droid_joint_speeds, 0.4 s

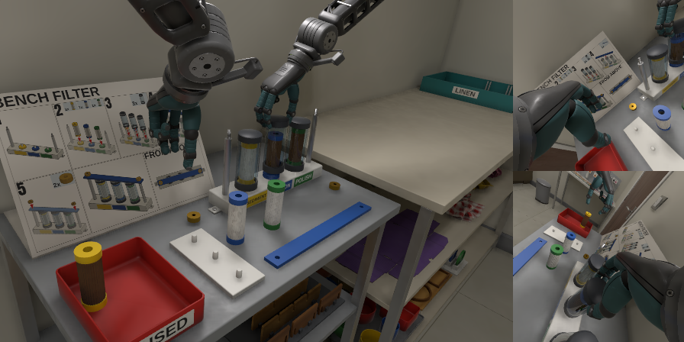R joints 42 43 -107 104 26 -22 12, 261 -63 186, 1 -1 -100, 19 98 -1, 51, tips 14 13 124, 24 78 125, 7 78 126, -10 43 55. L joints -23 73 -59 122 -43 -44 102, 176 283 217, 0 -1 -100, -98 18 0, 54, tips 15 -13 125, 24 -81 126, 6 -81 126, -10 -40 66. Torso joints 713. Base. Camera -325 630 487, 61 -66 -44, -70 -71 9

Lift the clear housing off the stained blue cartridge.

[0.01, 0.02, 0.00, 0.05, 0.00, -0.03, 0.00, 0.64, 0.004, 0.037, -0.009, -0.002, -0.019, -0.003, -0.002, -0.018, -0.006, 0.000, 0.000, 0.003, 0.00, 0.00, 0.00, 0.00, 0.00, 0.00, 0.00, 0.44, 0.000, 0.000, 0.000, 0.000, 0.000, 0.000, 0.000, 0.000, 0.000, 0.000, 0.000, 0.000, 0.000, 0.000, 0.000, 0.000]
